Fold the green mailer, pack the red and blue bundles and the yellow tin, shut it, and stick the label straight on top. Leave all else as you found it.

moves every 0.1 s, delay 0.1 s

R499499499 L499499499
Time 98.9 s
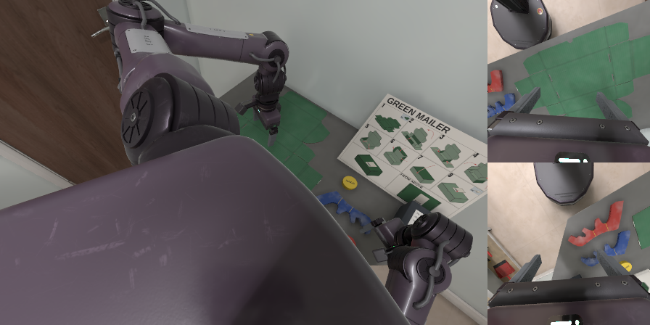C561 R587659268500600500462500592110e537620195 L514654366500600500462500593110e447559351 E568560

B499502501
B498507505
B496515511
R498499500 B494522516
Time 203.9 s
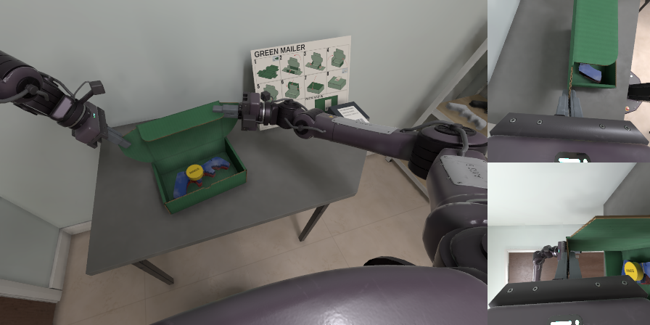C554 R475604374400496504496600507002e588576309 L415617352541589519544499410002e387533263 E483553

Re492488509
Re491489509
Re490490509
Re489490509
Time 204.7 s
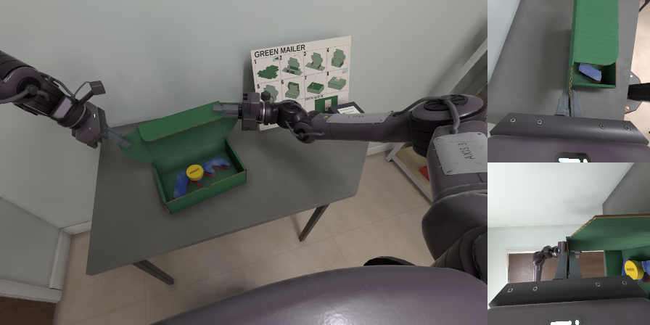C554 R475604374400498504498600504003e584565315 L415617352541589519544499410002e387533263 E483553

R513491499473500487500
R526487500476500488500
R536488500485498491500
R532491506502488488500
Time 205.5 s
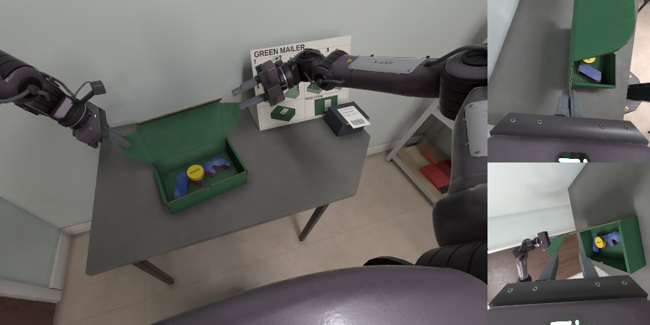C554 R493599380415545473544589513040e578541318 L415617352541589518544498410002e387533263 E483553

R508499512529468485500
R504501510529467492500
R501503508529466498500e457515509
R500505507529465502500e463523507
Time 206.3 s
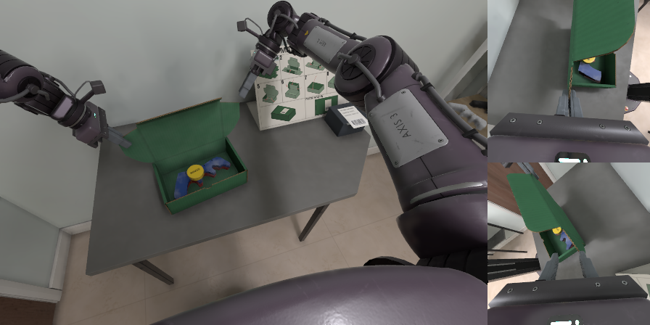C554 R495603389454583469486528595040e545551324 L415617352541589518544498410002e387533263 E483553

R498506502526469503500e475532495
R499502499515482502500e486518497
R501499498505494501500
hold
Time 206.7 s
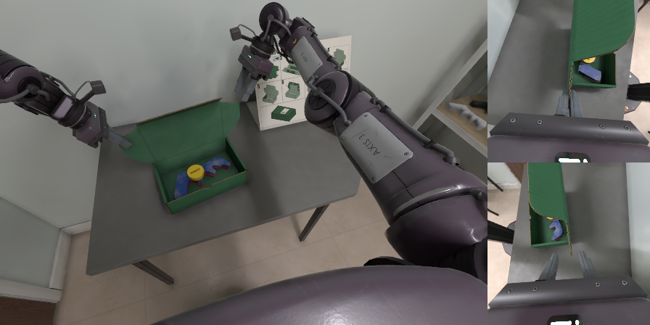C554 R494604391460589477457504590040e539560323 L415616352541589518544498410002e387533263 E483553

hold
R500498496
hold
hold
R500498497
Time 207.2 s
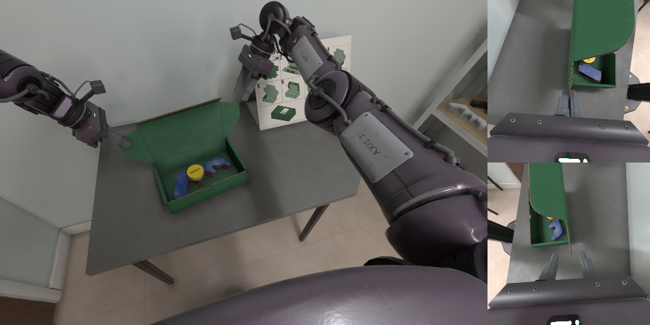C554 R494604391460589477458504590040e539560323 L415616352541589518544498410002e387533263 E483553

R498497497499500501500
R495496498499500503500
R492495500499500504500
R491494501498500505500e501490501
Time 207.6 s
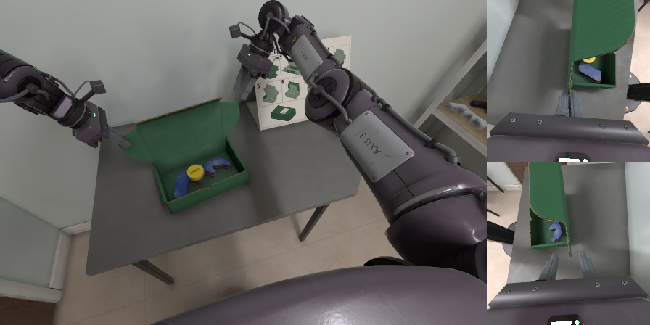C554 R493603392457587476457504590040e539558323 L415616352541589518544498410002e387533263 E483553

R490493501498500505500e501487501
R491493502499501505500e501488501
R490494503500501505500e499488501
R492495503500502504500e500486499
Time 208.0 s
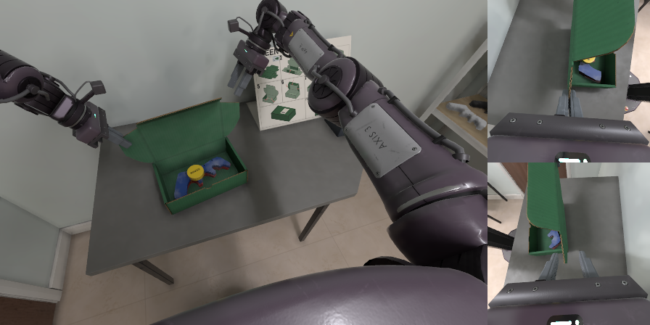C554 R488601394450583473457504590040e540552323 L415617352541589518544498410002e387533263 E483553

R494496502501502503500e500487500
R497499502502502503500e500488499
R499500501503501501500e498489499
R502502498503501499500e497489499
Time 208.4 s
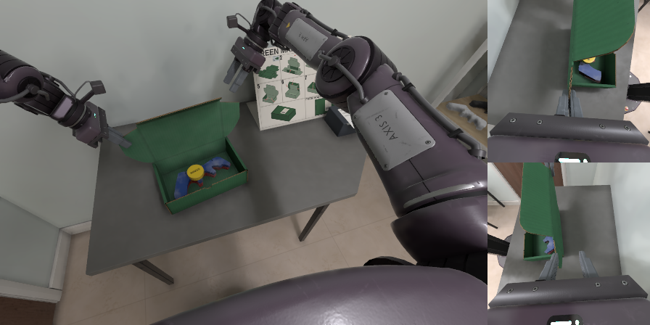C554 R485601397446580476460500591040e541545323 L415617352541589518544498410002e387533263 E483553

R505503496503501498500e497490499
R508504494503501497500e497492499
R510504492503500495500e496493499
R512504491502499495500e498495499
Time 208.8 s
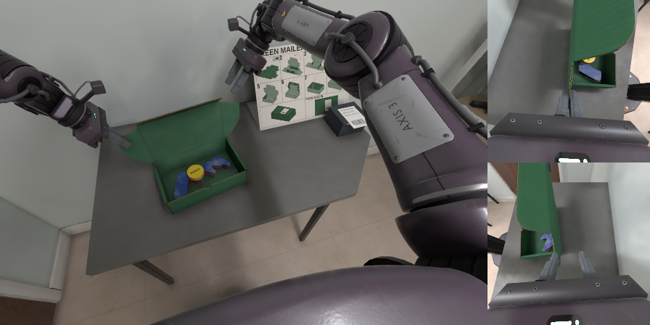C554 R487602396448583480460498592040e542537322 L415617352541589518544498410002e387533263 E483553

R513504490501499495500e497497498
R512503489501499494500e495497499
R510502490501498495500e495498499
R509501491501498496500e495501500
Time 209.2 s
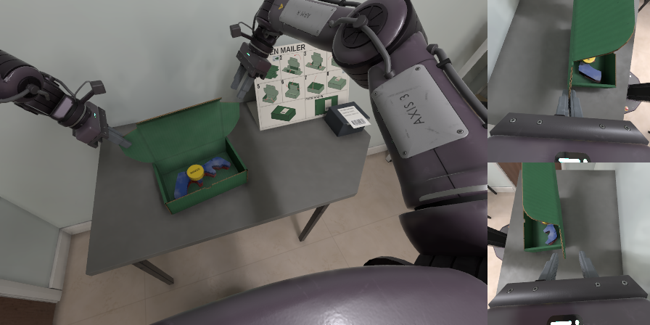C554 R492604393456588481458499591040e543533322 L415617352541589518544498410002e387533263 E483553

R507501493500499497500
R503500495
hold
R501499498
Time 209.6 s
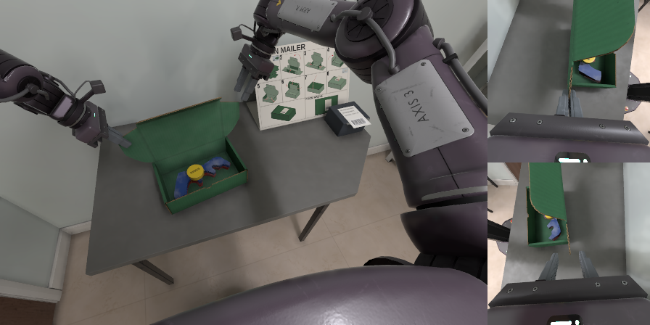C554 R494604391459589480457500590040e543532321 L415616352541589518544498410002e387533263 E483553

hold
hold
hold
R494513495501499500500
R488526493501499500484
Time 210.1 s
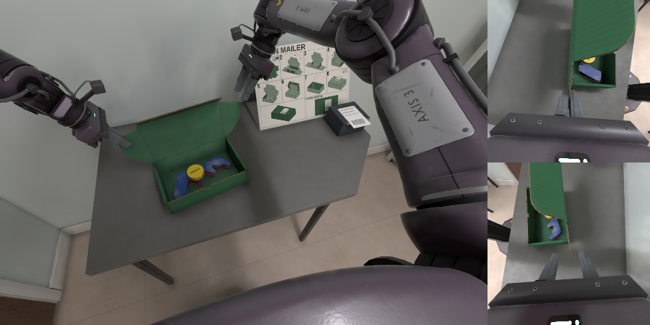C554 R493606391459589481456500590040e543533322 L415616352541589518544498410002e387533263 E483553

R487530492500499500500
R489525493
R494514494
hold
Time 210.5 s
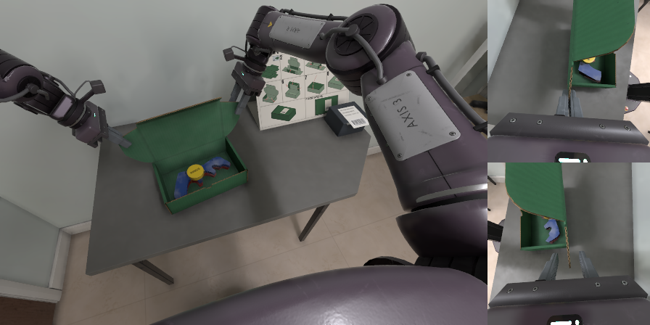C554 R489617389459589480455500590029e542538322 L415616352541589518544498410002e387533263 E483553

R501499498
R501499498500500500476
hold
hold
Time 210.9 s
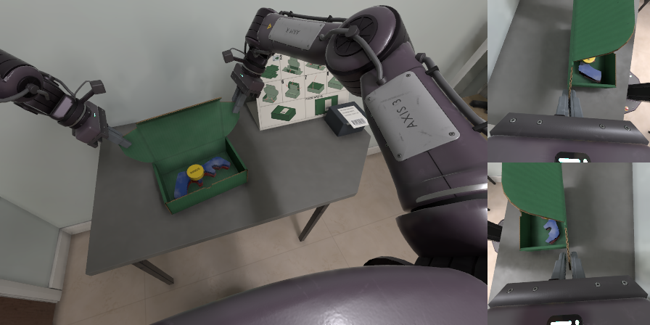C554 R489617389459589480456500590003e541538322 L415616352541589518544498410002e387533263 E483553

hold
R500500499501500500500
hold
hold
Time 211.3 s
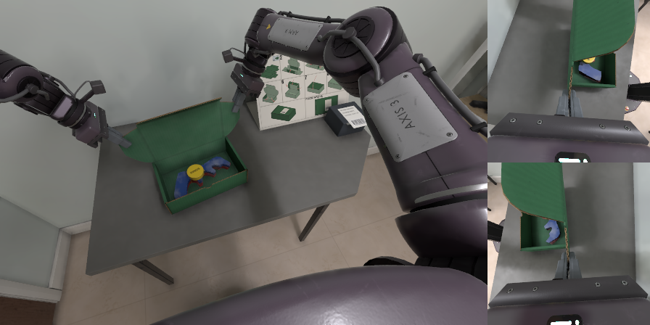C554 R489617389460589479455501589002e541538323 L415616352541589519544498410002e387533263 E483553

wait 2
R502500495501512500500 L503501495501488500500
R504501490501524500500 L507501491502474501500
R504502484501533500500 L511501489501465501500e481507476
R502501483500540500500 L513501489500459500500e488506484
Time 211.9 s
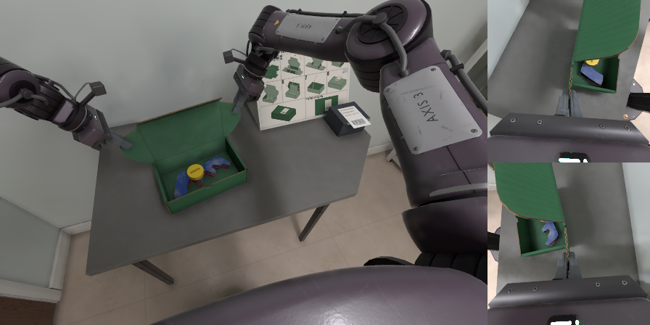C554 R490617387456589491478499598002e558535322 L417616350534589530565501424002e380535255 E483553

R498501483499546501500 L516501492500453500500e495505494
R495501482499550501500 L518501494500450500500e505501509
R492501483500551501500 L520501497500449499500e518499528
R489501485500550500500 L520501500499450499500e530496541
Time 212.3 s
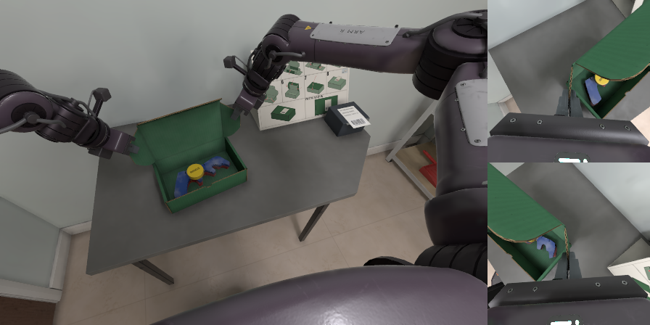C554 R488617380461589523548499588002e575539319 L423617347506589546599501486002e381535256 E483553

R488500488499545500500 L518501502499455500500
R489501491500538501500 L515501503500462500500
R494504490505527503500 L513504498505473502500
R501507486513515507500 L512507490513486506500e521494516
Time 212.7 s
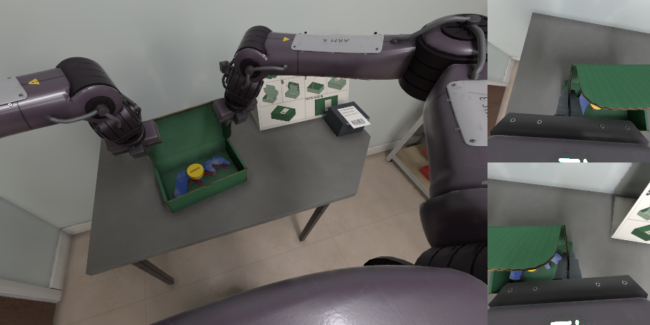C554 R484617374480588543591500542002e567539321 L430617348477588542588500548002e395534272 E483553

R507512482519505510500 L511513482519495509500e517495512
R509516479523499512500 L510517478523499512500e521506517
R509517481523497510500e534525489 L508517480522502512500
R508514488518496506500e526520490 L505514487515505510500
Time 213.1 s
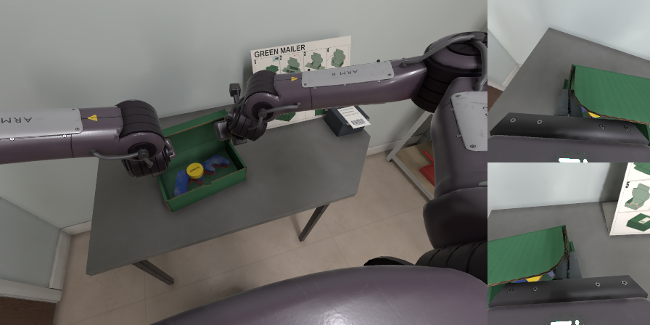C554 R486623367470566568593504537002e581548318 L434622341462567564584496554002e403535278 E483553

R506510493513494502500 L502511491510506509500
R505509494512493501500 L501510491509506509500
R504507495510494501500e501502500 L501508491508505508500e520510511
R503503497 L501504495504503504500e515504508
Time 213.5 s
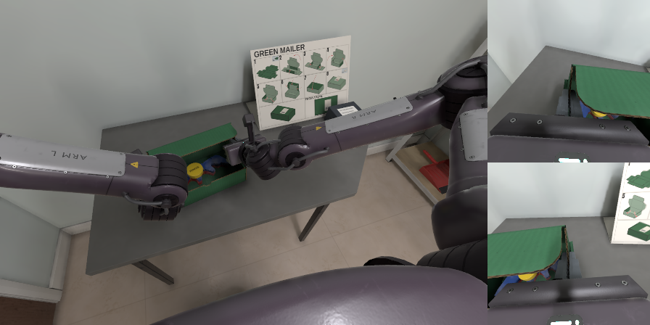C554 R489628364460549578589500545002e585549315 L435627337461549578589500545002e411541283 E483553

R501500499501500500500
R499499499
hold
hold
R499499499500500500528
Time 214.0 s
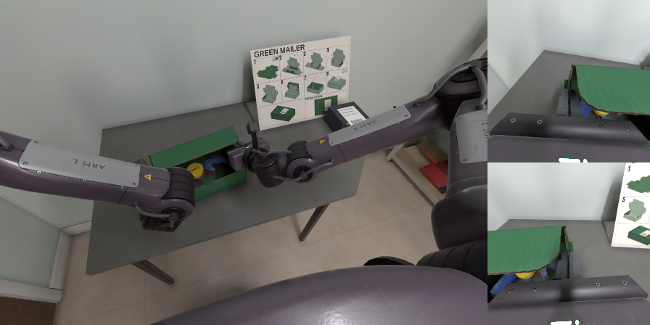C554 R490628364459547578589499546002e585550315 L435628336461547579590501544002e412541284 E483553

hold
hold
hold
hold
hold
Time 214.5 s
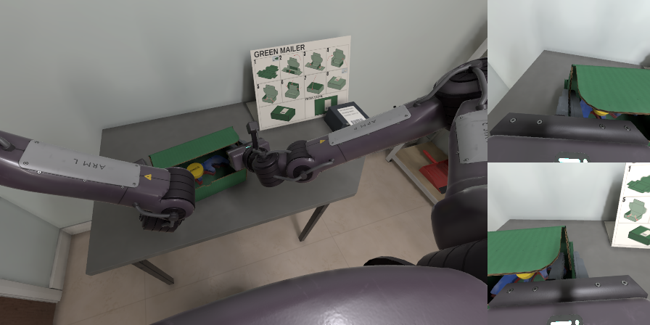C554 R490628364459547578589499546030e585550315 L435628336461547579590501544002e412541284 E483553

hold
hold
R502501497500500499500
R505506493501498499500e505508497
R509512489500497498500e511514493
